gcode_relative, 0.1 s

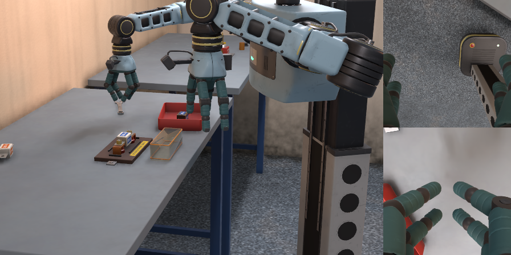R 430 -415 954, 3 4 -100, 82 -57 0, 13, tips 18 -14 131, 19 15 131, -19 14 131, -19 -14 131. L 362 359 1106, 0 0 -100, 0 -100 0, 112, tips 19 66 131, 19 -66 131, -19 -66 131, -19 66 131. Base. Camera 686 1547 1466, -23 -93 -30, -97 24 0

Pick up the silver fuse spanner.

T1 G91 G1 X-2.8 Y-25.3 Z-1.5 A0.2 B-0.1 C3.1 S12.8
